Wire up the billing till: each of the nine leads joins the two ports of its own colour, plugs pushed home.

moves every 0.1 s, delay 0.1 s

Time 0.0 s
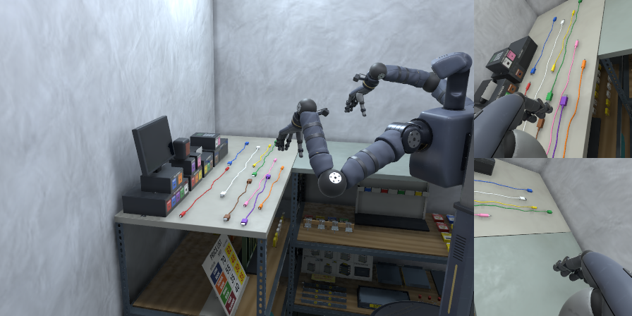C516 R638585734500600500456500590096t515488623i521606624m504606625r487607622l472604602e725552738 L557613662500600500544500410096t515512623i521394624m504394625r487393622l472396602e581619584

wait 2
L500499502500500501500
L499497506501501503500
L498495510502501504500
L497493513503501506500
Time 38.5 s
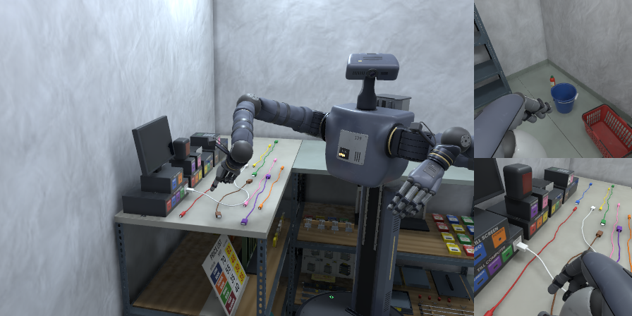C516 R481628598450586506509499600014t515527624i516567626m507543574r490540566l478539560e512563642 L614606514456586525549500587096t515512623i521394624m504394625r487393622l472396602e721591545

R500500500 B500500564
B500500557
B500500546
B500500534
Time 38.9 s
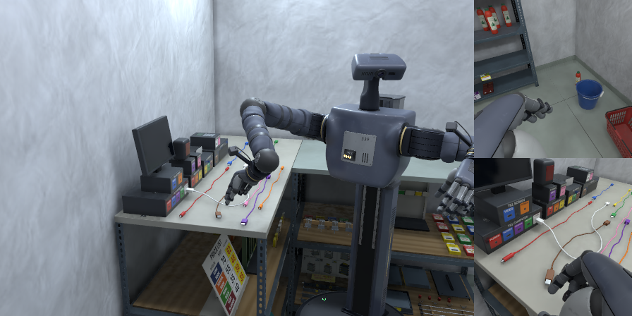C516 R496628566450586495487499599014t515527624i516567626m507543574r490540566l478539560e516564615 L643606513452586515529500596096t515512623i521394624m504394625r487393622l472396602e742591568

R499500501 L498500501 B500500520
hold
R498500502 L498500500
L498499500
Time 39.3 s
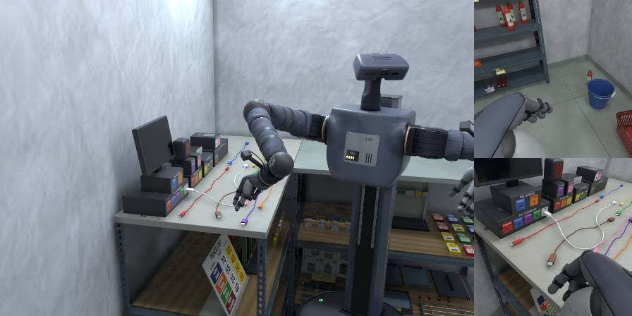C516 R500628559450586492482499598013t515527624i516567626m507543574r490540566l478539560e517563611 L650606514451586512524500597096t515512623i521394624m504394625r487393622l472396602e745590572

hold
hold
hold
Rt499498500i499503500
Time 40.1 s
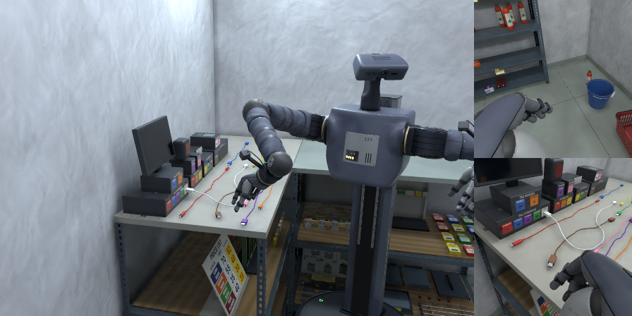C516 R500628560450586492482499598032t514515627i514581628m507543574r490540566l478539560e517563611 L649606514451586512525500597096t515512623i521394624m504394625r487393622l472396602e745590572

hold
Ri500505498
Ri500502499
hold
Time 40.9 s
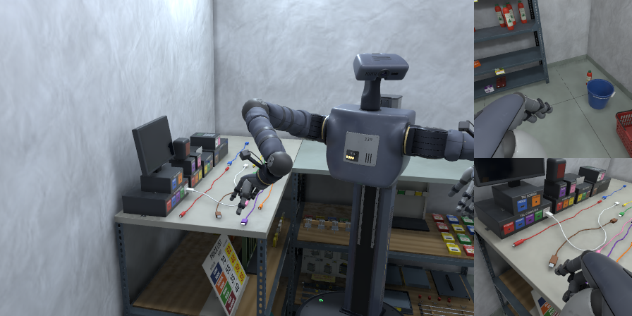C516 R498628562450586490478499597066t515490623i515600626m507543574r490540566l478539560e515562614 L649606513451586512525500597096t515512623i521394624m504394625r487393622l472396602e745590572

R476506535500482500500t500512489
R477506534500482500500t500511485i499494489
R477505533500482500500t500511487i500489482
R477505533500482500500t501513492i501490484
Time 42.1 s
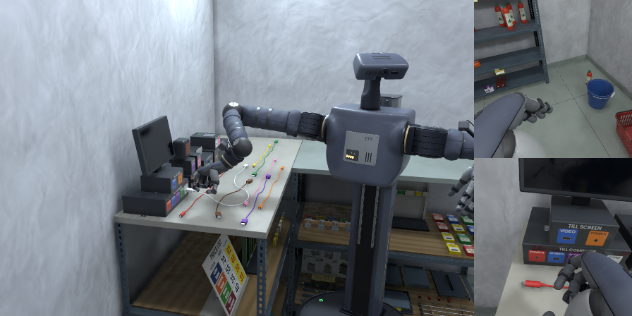C516 R468637605476587456412500548017t517523606i517568608m507543574r490540566l478539560e497581692 L649606514451586512525500597096t515512623i521394624m504394625r487393622l472396602e745590572

R471518511500483500500t500502500i500499500l501500500
R482513505500490500500t501503499i501496499m500500499r500501499l501500499
Rt501500500i500501500m500501500r500501500l500500501
R500500500
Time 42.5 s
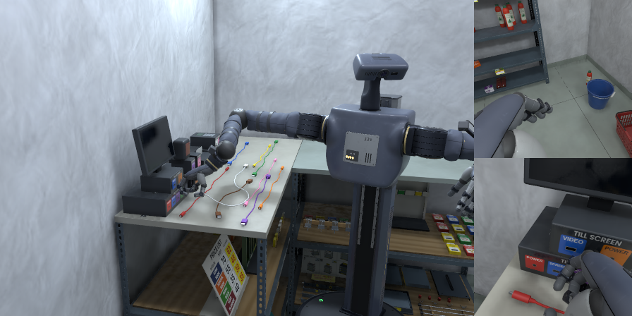C516 R457643611487587452404500527012t517527606i517566607m507543574r490540566l479539559e503588705 L649606514451586512525500597096t515512623i521394624m504394625r487393622l472396602e745590572

Rt500499501r500500501
R499501498
R495507491
R492514484l500500499
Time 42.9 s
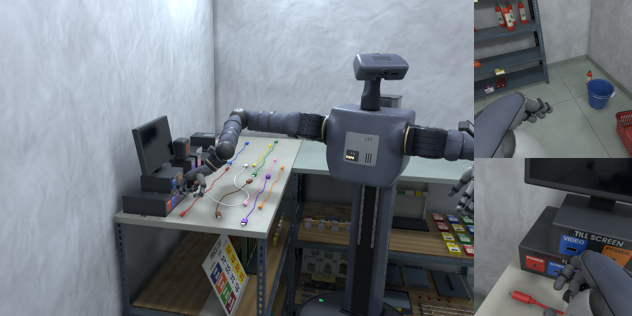C516 R457643610487587452404500527013t518527607i517567607m507544574r490540566l479539560e502588705 L649606514451586512525500597096t515512623i521394624m504394625r487393622l472396602e745590572

R491517481
R491517481500500501500
R493518485
R495518490i500501501
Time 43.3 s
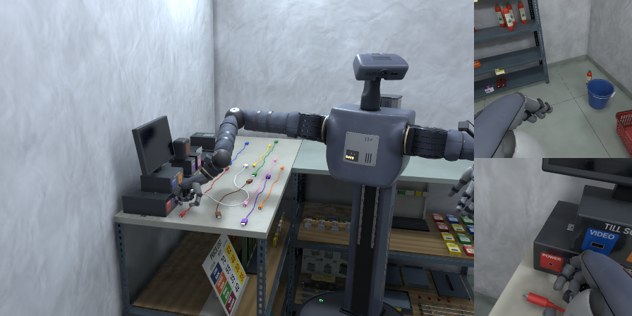C516 R453650602486587452404500527013t518527607i517566607m507544574r490540566l479539559e498586695 L649606514451586512525500597096t515512623i521394624m504394625r487393622l472396602e745590572

R496515495
R497511499
R498506501
hold
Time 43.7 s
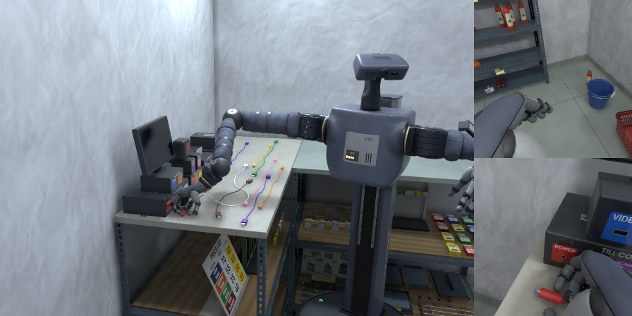C516 R452657599486586452404499527013t518527607i518566608m507544574r490540566l479539559e496586689 L649606514451586512524500597096t515512623i521394624m504394625r487393622l472396602e745590572

Ri499502500
hold
Rt500504500i500496500
Rt500505500i501495500
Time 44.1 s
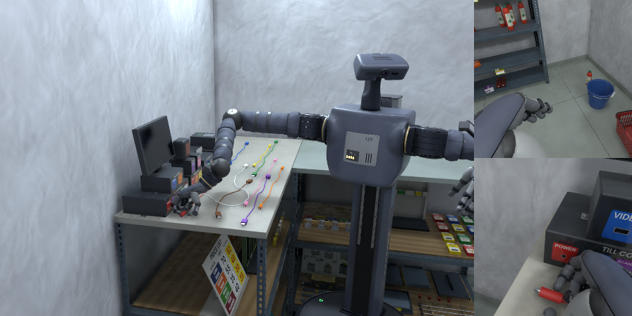C516 R452657599486586452404499527013t518527606i517566608m507544574r490540566l479539559e496586689 L649606514451586512525500597096t515512623i521394624m504394625r487393622l472396602e745590572

Ri501495500
Ri500495500
Rt499502500i500495500
Ri500495500
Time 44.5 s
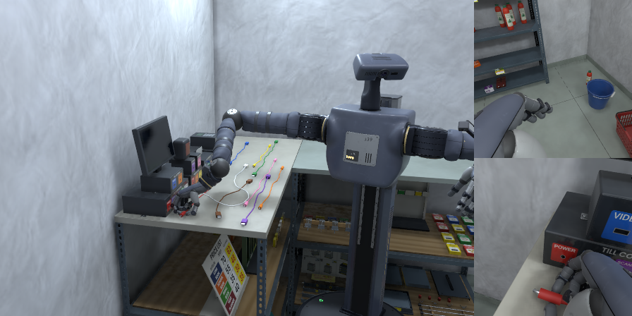C516 R452657599486586452404499527006t518532606i518561608m507544574r490540566l479539559e496586689 L649606514451586512525500597096t515512623i521394624m504394625r487393622l472396602e745590572

Rt500503500i501495500
Rt499500499i500499499
Rt500503498i501497498m500500499r500500498l500500499
Rt500506497i501494496m500500497r500500497l501500497
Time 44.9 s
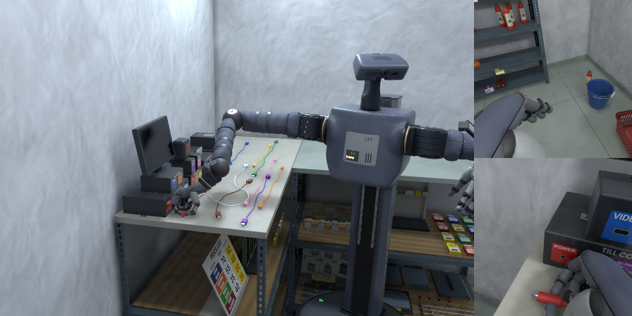C516 R452657599486586452404499527003t518533606i518557608m507544574r490540566l479539559e496586689 L649606514451586512525500597096t515512623i521394624m504394625r487393622l472396602e745590572

R500500501
R501495501500501500500t500506497m500500497r500500497l501501497
R502489500500503500500t500504498i501495498m500500497r500500497l501501497
R504486498500509500500t500501499i500498499m500500497
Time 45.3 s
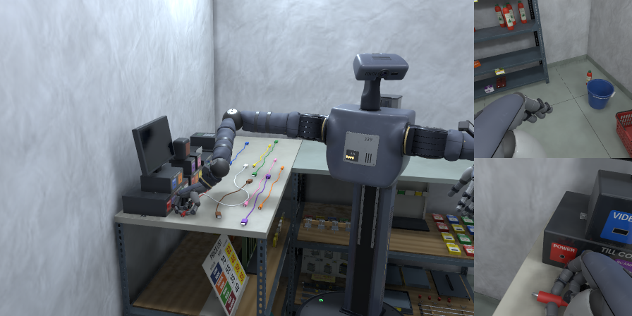C516 R452656600486587452404500527001t518534606i519557607m507544571r490540563l479539556e496586690 L649606514451586512525500597096t515512623i521394624m504394625r487393622l472396602e745590572

R508487497500515500500m500500497r500500497l500500498
R510490497500517500500m500500497l500500498
R509491497500518500500t500502499i501496498m500500497r500501497
R509491497500518500500m500500497l500501498
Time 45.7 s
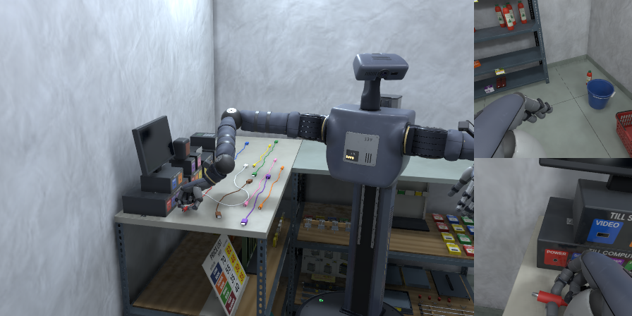C516 R454651599477586455411500546002t518534606i518557608m507544567r491540560l479540553e495584685 L649606514451586512525500597096t515512623i521394624m504394625r487393622l472396602e745590572

R510491497500518499500t500503498i501495497m500500497
R510491497500518499500t501504498i501494497m500501498r499501498
R509491497501518500500i501495497l500501499
R508491497501518500500t501502499i501496498r499501499
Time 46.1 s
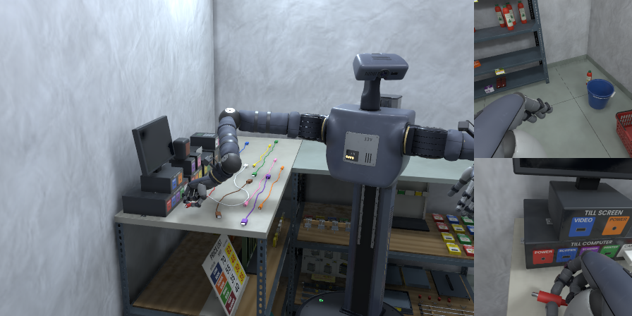C516 R459646598465587464430500571002t518534606i519557607m507545563r490541557l479541552e493582671 L649606514451586512525500597096t515512623i521394624m504394625r487393622l472396602e745590572

R508492497500518499500t500503498i501495498r500501499
R509492497500518499500t500501499i500498499
R508492498501518500500t500500499r500501500l500500501
R504496499500518500500m500499501r500500501
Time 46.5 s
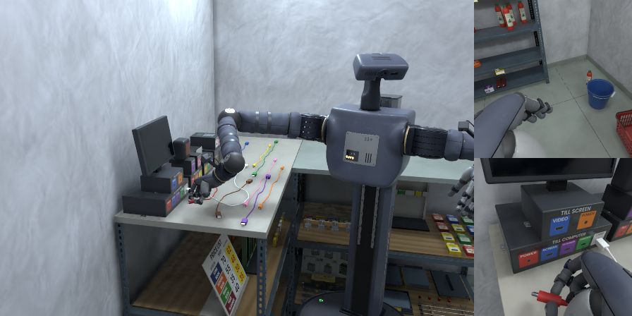C516 R462643597458587474449501586002t518534606i519557608m507545563r490542556l478542551e492581663 L649606514451586512525500597096t515512623i521394624m504394625r487393622l472396602e745590572

R500502501500518500500
R495506502500518499500t500502500i501496499m500499502r500500501e502500481
R492508501500518499500e503497478
R492508500500517500500e503501478
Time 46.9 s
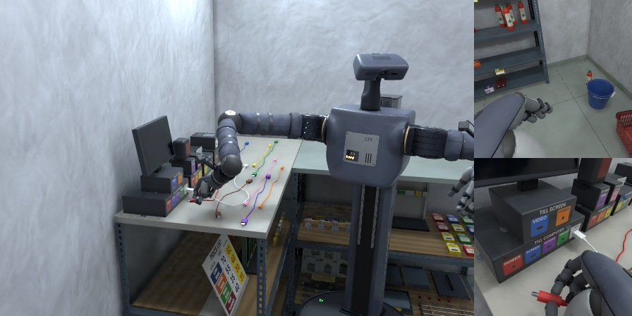C516 R462643598453587487475500597002t518533606i519557608m507544564r490542557l478542552e493582654 L649606514451586512524500597096t515512623i521394624m504394625r487393622l472396602e745590572

R492509501500517500500e503503480
R492509501500518500500e504502478
R490508501500518500500e505503480
R486509502500517500500
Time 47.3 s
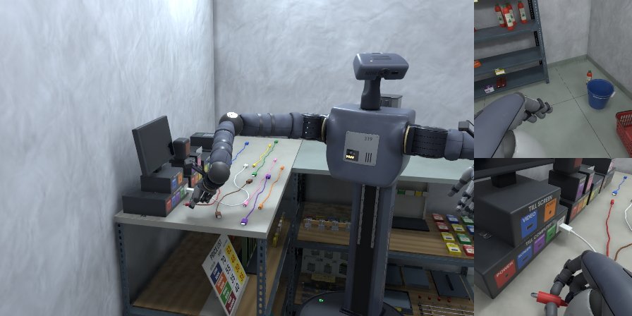C516 R458647599451587501502500600002t518533607i519557608m507544565r490542557l478542552e495582645 L649606514451586512525500597096t515512623i521394624m504394625r487393622l472396602e745590572

R482508503500515500500
R480505504500509500500
R481503505t500504498i500496498l501499501
R489501504t500503498i500497498
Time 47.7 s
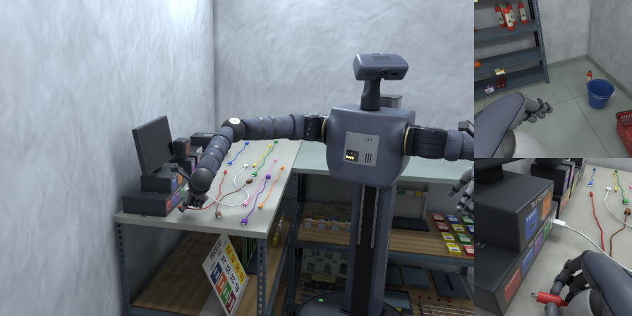C516 R450651600453587512524500597002t518533607i519557608m507544565r490542557l478542552e497586638 L649606514451586512524500597096t515512623i521394624m504394625r487393622l472396602e745590572

hold
R500499500
hold
hold
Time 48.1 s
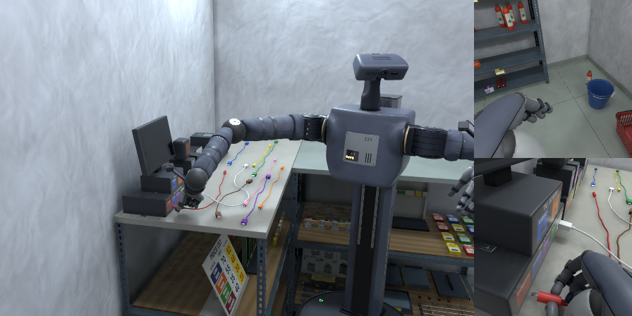C516 R448651601452587511523500597002t518534606i518557608m507544565r490543558l479541553e497586638 L649606514451586512525500597096t515512623i521394624m504394625r487393622l472396602e745590572

R499500501500501500500
R497501502500503499500
R496501501
R495500501
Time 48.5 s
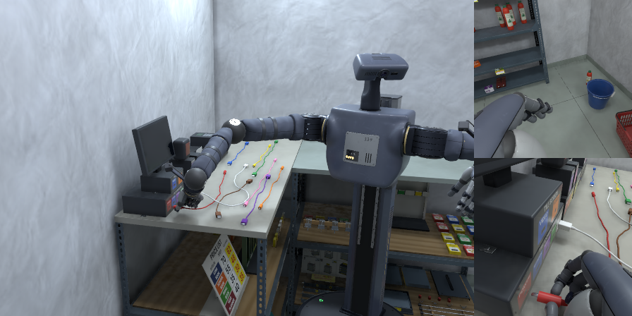C516 R447651602453588513526500597002t518534606i518557608m507544565r490543558l479541553e497587637 L649606514451586512525500597096t515512623i521394624m504394625r487393622l472396602e745590572

R495500502
R495500502
R495499502
R495499501
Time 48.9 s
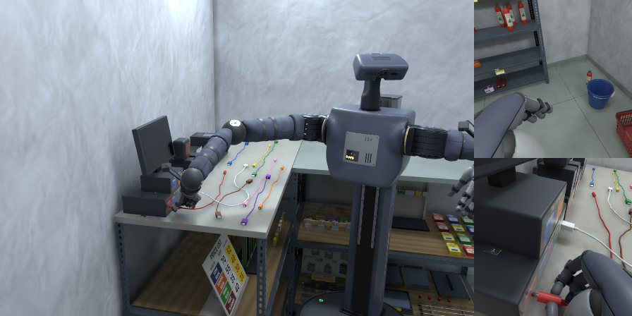C516 R445651602453588513526500597002t518534606i518557608m507544565r490543558l479541553e497587636 L649606514451586512525500597096t515512623i521394624m504394625r487393622l472396602e745590572

R496500501t501502499i501496498
Rt502503499i501495498m500501499l500501499
Rt502504498i501494497r500500499
Rt502505498i501493497m500501498
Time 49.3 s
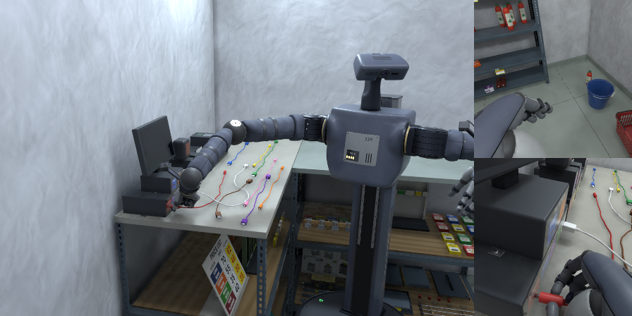C516 R444651602453588513526500597002t517534606i519557608m507544565r490543558l479541553e497587636 L649606514451586512524500597096t515512623i521394624m504394625r487393622l472396602e745590572

R497501501t502508497i502491496m500500499
R495501500t503514493i503486492
R493501500t503520488i504481487
R492501500t503520488
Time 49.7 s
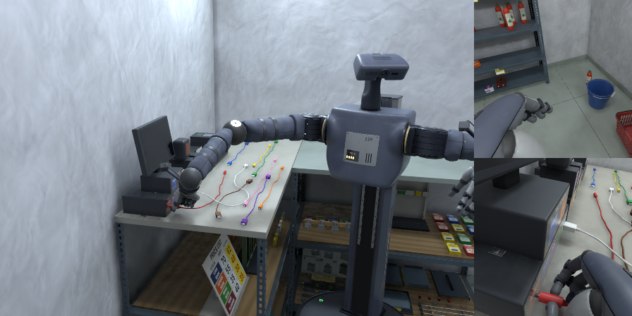C516 R444651602453588513526500597001t518534606i519557608m507545563r490542557l478542552e497588636 L650606514451586512524500597096t515512623i521394624m504394625r487393622l472396602e745590572

R491501501t503520488i504480487r500501499
R490501502m500500499l500500499
R490502502i505480486
R491501502
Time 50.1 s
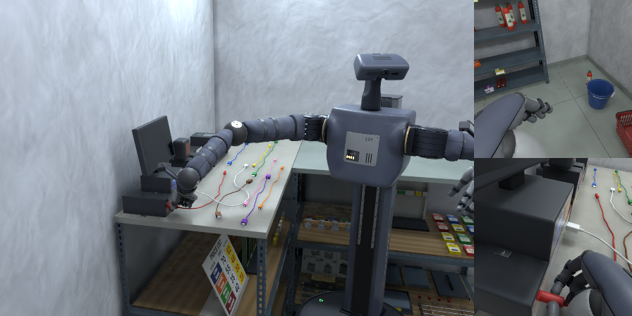C516 R442651602454588513526500597001t517535605i519557608m507545563r490543556l478542551e498588634 L650606514451586512525500597096t515512623i521394624m504394625r487393622l472396602e745590572

R490501502
hold
R492501502
R495501501
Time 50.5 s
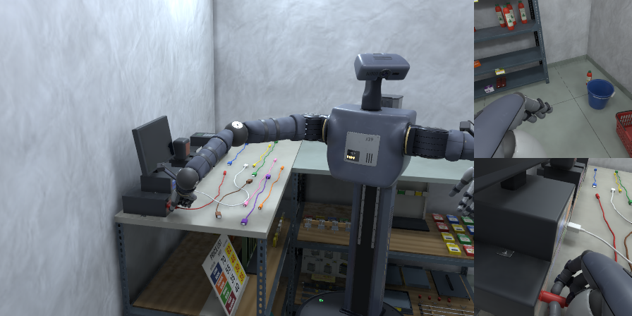C516 R441651602453588513526500597000t515536605i518557608m507545563r490543556l478542551e498589634 L650606514451586512524500597096t515512623i521394624m504394625r487393622l472396602e745590572

R497501501
R498501501
hold
hold
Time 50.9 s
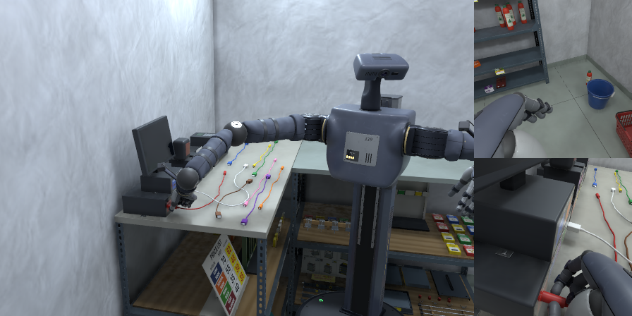C516 R442651602453587513526500597000t516536605i518557608m507545563r490543556l478542551e498588634 L649606514451586512525500597096t515512623i521394624m504394625r487393622l472396602e745590572

R498501501t503515492i503484490
R499501501t501505497i501494497
R504502499500499500500t500499500i500501500
R509502498500499501500t499498500i499502500
R515503496500498501500t499496501i499503500
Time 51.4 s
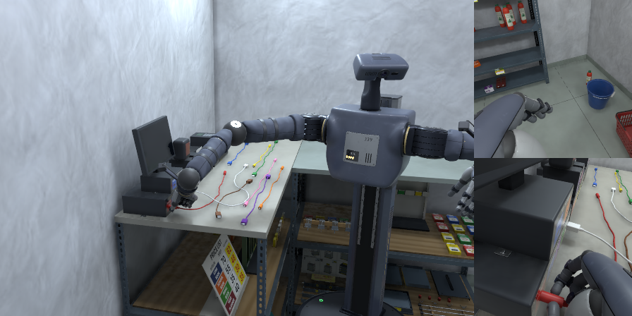C516 R442651602452587512525500597002t516535606i518558609m507545563r490543556l478542551e498588635 L649606514451586512525500597096t515512623i521394624m504394625r487393622l472396602e745590572

R517502496t499496500i499504500
R511500498t501495500i500506499m500499505r500498503l500499504
Rt502498500i500504499m500499506r500499503l500499503
R500500500m500500506r500498507l501498506
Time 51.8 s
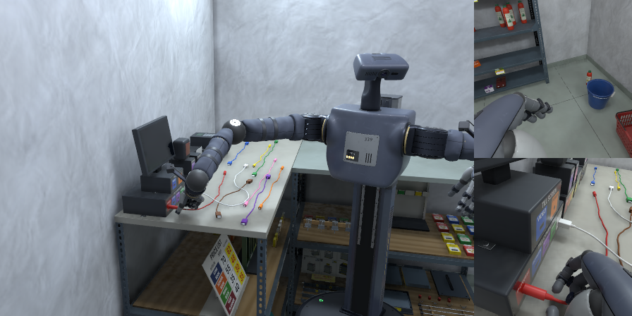C516 R448652601451587512524500597010t516529606i518564608m507544566r490542558l478541553e497587637 L649606514451586512525500597096t515512623i521394624m504394625r487393622l472396602e745590572

Rm499500506r500500504l500500503
R501498500t500498500i499502500m499500505r500500504l500500503
R505491499m500499504r500500502l500500502
R510483498m500500502
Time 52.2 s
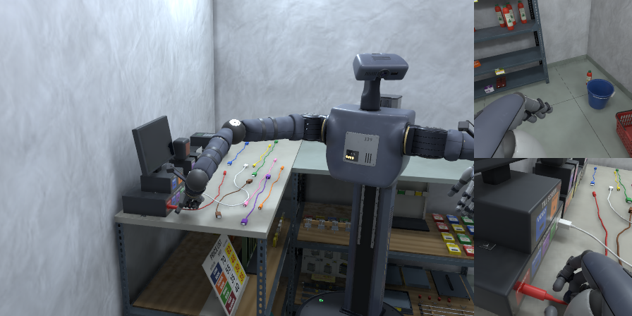C516 R448651601452587512524500597011t517529606i517566608m506544572r490542563l478540557e497587637 L649606514451586512525500597096t515512623i521394624m504394625r487393622l472396602e745590572

R524482497i500501500r500500502e499484508
R537484498m500500501r500500502l501500501e499480507
R544484499500500500500r500499501e500478508
R547483501r500499501e502475505
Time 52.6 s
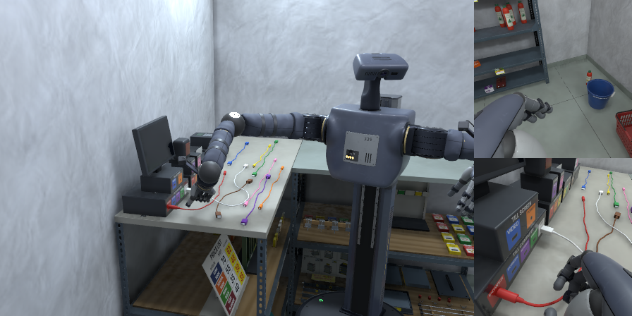C516 R463642599451587511523501597013t517527606i517567608m506543574r490541565l479540559e496578641 L649606514451586512525500597096t515512623i521394624m504394625r487393622l472396602e745590572

R546480505l500499501e503473507
R543475509e503474509
R541473511e504474509
R537474512e505475508
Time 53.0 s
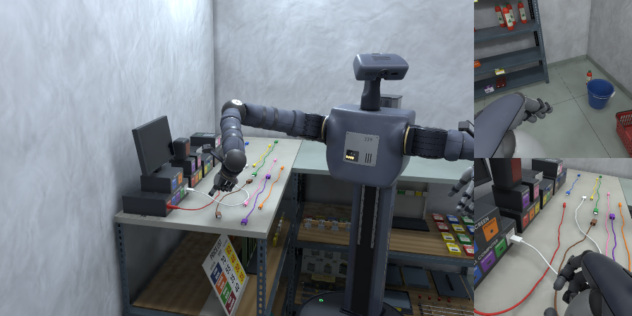C516 R480633602451587511523501597013t517527606i517567608m506543574r490540566l479539560e497569643 L649606514451586512525500597096t515512623i521394624m504394625r487393622l472396602e745590572

R523484508e504484505
hold
R500500500
hold
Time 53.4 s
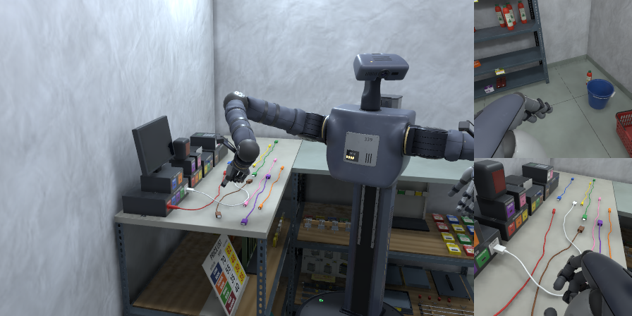C516 R489628605451587511523501597013t517527606i517567608m506543574r490540566l479539560e499562646 L649606514451586512525500597096t515512623i521394624m504394625r487393622l472396602e745591572

hold
B500500496
B500500489
B500500480
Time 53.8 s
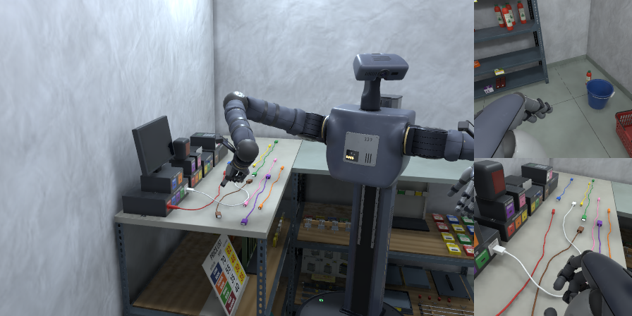C516 R488628606452587512524501597013t517527606i517567608m506543574r490540566l479539560e499562646 L648606514451586513525500597096t515512623i521394624m504394625r487393622l472396602e745590571

B500500471
L498500501 B500500464
B500500457
R500500501 B500500451
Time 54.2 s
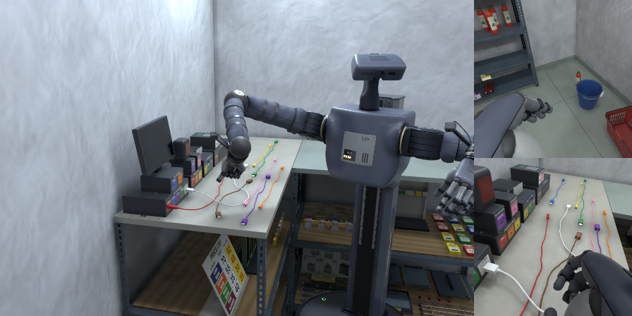C516 R484628622453587517535501594013t517527606i517567608m506543574r490540566l479539560e499562662 L633606513453586518536500593096t515512623i521394624m504394625r487393622l472396602e735590558

B500500444
R499500501 L499499500 B500500439
B500500434
R500500501 B500500429
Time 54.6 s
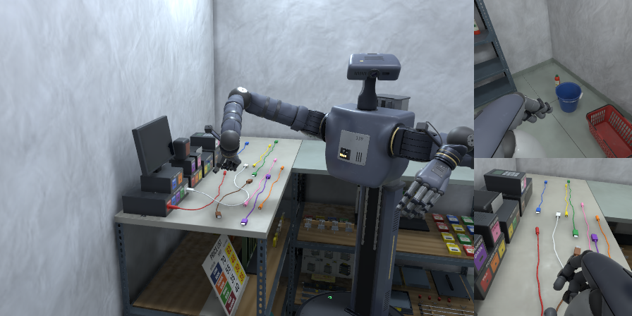C516 R482628646457587524550501587013t517527606i517567608m506543574r490540566l479539560e503562680 L611606514456586525550500586096t515512623i521394624m504394625r487393622l472396602e722590545

B500500425
B500500423
R500500501 B500500421
R500500501500501500500 B500500420
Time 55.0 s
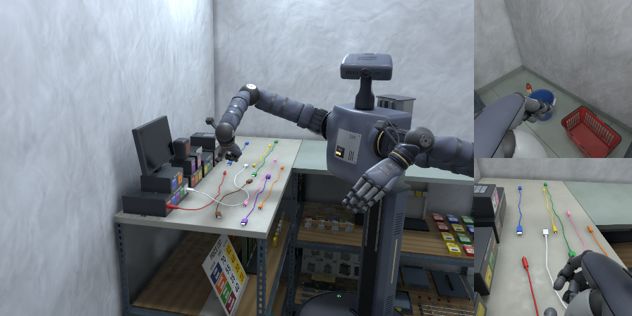C516 R486628681463587534568501573013t517527606i517567608m506543574r490540566l479539560e513562708 L581606522464586535569500572096t515512623i521394624m504394625r487393622l472396602e696590527

B500500419
B500500419
B500500421
B500500423
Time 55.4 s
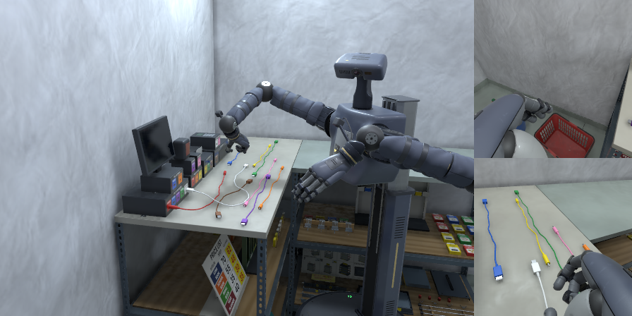C516 R499628716473587542585501553013t517527606i517567608m506543574r490540566l479539560e532562736 L551606539473586543585500553096t515512623i521394624m504394625r487393622l472396602e664590515

L500500500 B500500426
B500500429
B500500434
B500500439
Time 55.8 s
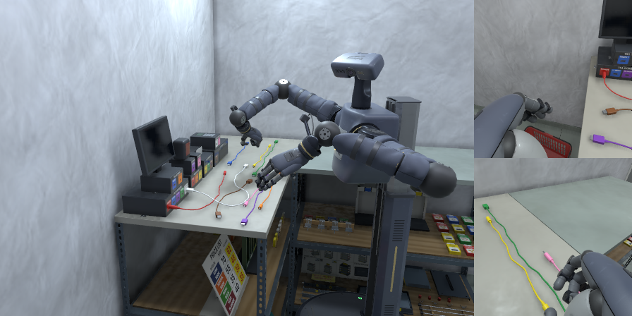C516 R520628747485587547595501530013t517527606i517567608m506543574r490540566l479539560e561562760 L526606562485586548595500530096t515512623i521394624m504394625r487393622l472396602e626590511

R500499499 B500500445
L501500499 B500500452
B500500458
R500500499 B500500465
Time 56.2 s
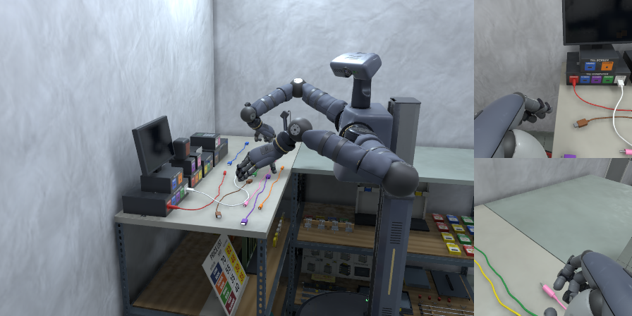C516 R537628763492587549599501515013t517527606i517567608m506543574r490540566l479539560e579562769 L515606579492586550599500515096t515512623i521394624m504394625r487393622l472396602e605590513

B500500473
R499500499500499500500 B500500481
L501500499 B500500489
L501500498
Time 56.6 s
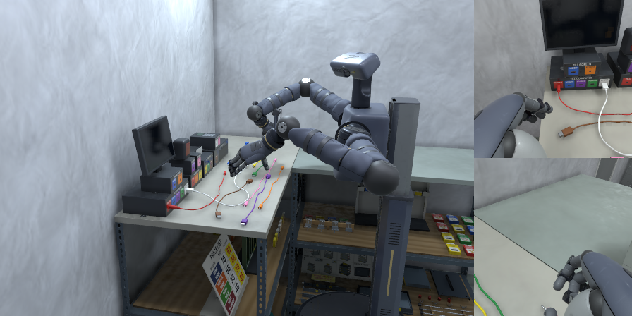C516 R544628768495587549600501509013t517527606i517567608m506543574r490540566l479539560e586562772 L511606587496586550600500508096t515512623i521394624m504394625r487393622l472396602e596590515

hold
hold
hold
hold
hold
